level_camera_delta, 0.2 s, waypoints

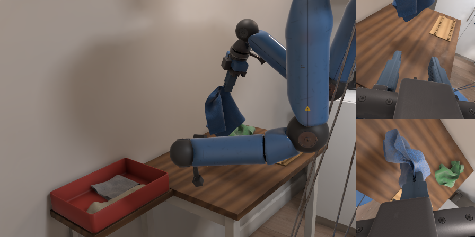R 158 392 1441, -26 93 27, -23 -34 91, 3. L 71 524 1203, 36 34 87, 92 0 -38, 48. Base. Camera 702, -2 33 94, 100 5 0

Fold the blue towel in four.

R504498495505484496498 L501503500501500500500 B500500500
